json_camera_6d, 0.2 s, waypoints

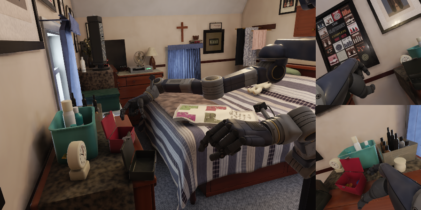R -114 55 999, -4 80 -60, -100 2 8, 87, tips 14 -5 124, 24 95 125, 6 99 125, -10 40 66, -21 39 59. L 123 113 513, -71 66 22, 67 55 49, 18, tips 15 -24 124, 15 -70 125, 6 -44 74, -10 -40 66, -22 -39 60. Camera 1365, -5 -95 -29
{"right": {"position": [-0.114, 0.055, 0.999], "rotation": [-0.073, -0.606, -0.792, -0.997, 0.015, 0.081], "gripper": 0.087, "thumb": [0.014, -0.005, 0.124], "index": [0.024, 0.095, 0.125], "middle": [0.006, 0.099, 0.125], "ring": [-0.010, 0.040, 0.066], "little": [-0.021, 0.039, 0.059]}, "left": {"position": [0.123, 0.113, 0.513], "rotation": [-0.205, -0.502, 0.840, 0.670, 0.554, 0.495], "gripper": 0.018, "thumb": [0.015, -0.024, 0.124], "index": [0.015, -0.070, 0.125], "middle": [0.006, -0.044, 0.074], "ring": [-0.010, -0.040, 0.066], "little": [-0.022, -0.039, 0.060]}}

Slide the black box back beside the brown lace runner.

{"right": {"position": [-0.069, 0.074, 0.912], "rotation": [-0.058, -0.421, -0.905, -0.997, -0.021, 0.074], "gripper": 0.061, "thumb": [0.015, 0.004, 0.125], "index": [0.024, 0.076, 0.125], "middle": [0.006, 0.080, 0.125], "ring": [-0.010, 0.040, 0.065], "little": [-0.022, 0.040, 0.059]}, "left": {"position": [0.124, 0.113, 0.512], "rotation": [-0.207, -0.509, 0.835, 0.673, 0.546, 0.500], "gripper": 0.017, "thumb": [0.015, -0.024, 0.124], "index": [0.015, -0.069, 0.125], "middle": [0.006, -0.044, 0.074], "ring": [-0.010, -0.039, 0.065], "little": [-0.021, -0.039, 0.060]}}
